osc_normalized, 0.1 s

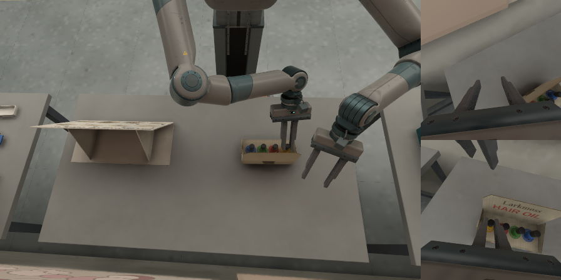R 531 191 939, 58 7 -81, 12 -99 0, 18. L 671 255 1021, 51 -20 -84, -36 -93 0, 60. Base. Camera 879 -19 1858, -37 -8 -93, -5 100 -6

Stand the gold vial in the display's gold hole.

[0.003, 0.001, -0.004, 0.000, 0.000, 0.000, 0.81, 0.000, 0.000, 0.000, 0.000, 0.000, 0.000, 0.06, 0.000, 0.000, 0.000]
